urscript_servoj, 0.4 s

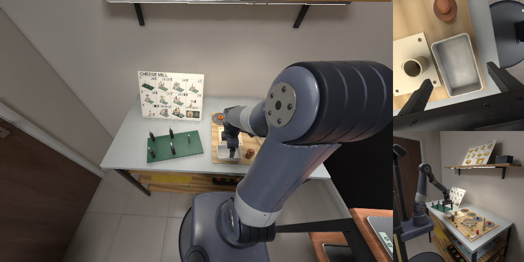R joints -4 19 113 -11 48 -79, 378 -8 99, 0 -14 -99, -100 0 0, 98. Torso joints 521. Base. Camera 15 156 680, 62 2 -78, 3 -100 0
servoj([-0.0718, 0.3338, 1.9801, -0.1896, 0.8444, -1.3706])
rq_move(27)
set_torso([0.521])
set_base([0.000, 0.000, 0.0000])

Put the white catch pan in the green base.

servoj([-0.0567, 0.4423, 2.0085, -0.2185, 0.7090, -1.3592])
set_base([0.000, 0.000, 0.0004])
